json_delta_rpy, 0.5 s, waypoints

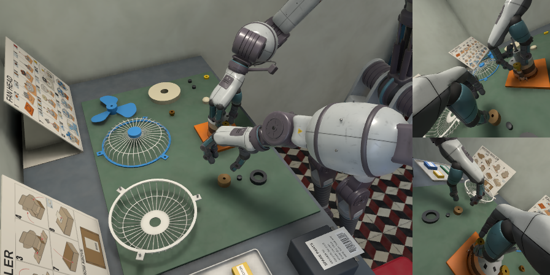R 558 -76 108, -1 0 -100, 95 31 -1, 12, tips 23 33 154, 23 78 155, 9 54 91. L 632 72 103, 14 -15 -98, -65 73 -21, 44, tips 21 -26 153, 34 -90 154, 9 -90 154. Base. Camera 943 701 844, -28 -68 -68, -92 40 -2

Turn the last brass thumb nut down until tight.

{"right": {"position": {"x": -0.2, "y": 0.3, "z": -0.9}, "rotation": {"roll": 0.5, "pitch": 0.2, "yaw": -22.5}, "grip": 0.00, "thumb": {"thumb_x": 1.6, "thumb_y": 29.0, "thumb_z": -8.4}, "index": {"index_x": 4.4, "index_y": -24.1, "index_z": -8.5}, "middle": {"middle_x": 0.0, "middle_y": 0.2, "middle_z": -6.3}}, "left": {"position": {"x": 0.0, "y": 0.4, "z": -0.2}, "thumb": {"thumb_x": -0.1, "thumb_y": 0.0, "thumb_z": 0.0}, "middle": {"middle_x": 0.0, "middle_y": 0.1, "middle_z": 0.0}}, "base": {"forward": 0.0, "left": 0.1, "turn_left": 0.0}}
